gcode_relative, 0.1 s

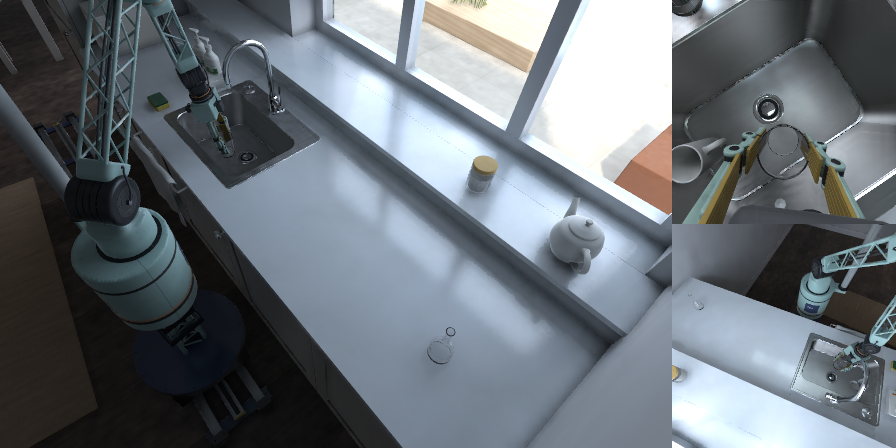R 595 291 860, 12 -12 -99, -75 -66 -2, 74. Base. Camera -88 -986 2045, 45 42 -79, 68 -74 0

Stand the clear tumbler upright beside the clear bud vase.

G91 G1 X-8.0 Y-14.6 Z13.8 A-0.2 B0.2 C3.3 S60.0
